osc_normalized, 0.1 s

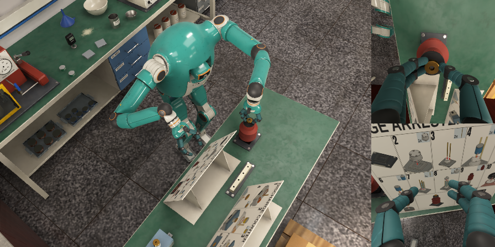R 494 -366 195, 76 7 -65, 10 -100 1, 59, tips 0 -39 145, 12 38 147, -12 37 146. L 562 -44 183, -1 0 -100, 98 22 -1, 22, tips 0 19 146, 12 -18 147, -12 -21 147. Base. Camera 1122 -833 1531, -47 33 -82, 66 75 -8

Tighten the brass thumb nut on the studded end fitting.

[0.000, 0.000, 0.000, 0.000, 0.000, 0.000, 0.05, 0.000, 0.000, 0.000, 0.000, 0.000, 0.000, 0.000, 0.000, 0.000, 0.000, 0.000, 0.000, 0.000, 0.000, -0.007, 0.91, 0.000, -0.009, -0.006, 0.000, 0.006, -0.003, 0.000, 0.006, -0.003, 0.000, 0.000, 0.000]
